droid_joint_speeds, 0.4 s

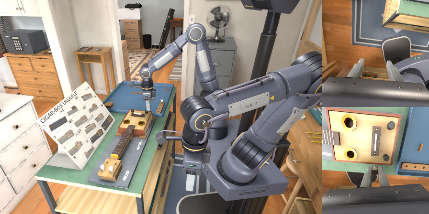R joints -15 17 -32 109 -14 53 2, 374 -325 981, -1 0 -100, -17 -99 0, 16. L joints 35 -8 26 107 -16 78 -23, 300 319 1115, 1 -1 -100, -30 -96 1, 58. Torso joints 523. Base. Camera 436 727 1606, -11 -85 -51, -99 14 -2

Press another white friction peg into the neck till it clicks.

[-0.34, 0.40, 0.26, -0.28, 0.10, 0.09, 0.59, 1.00, 0.00, 0.00, 0.00, 0.00, 0.00, 0.00, 0.00, 0.47, 0.000, 0.000, 0.000, 0.000]
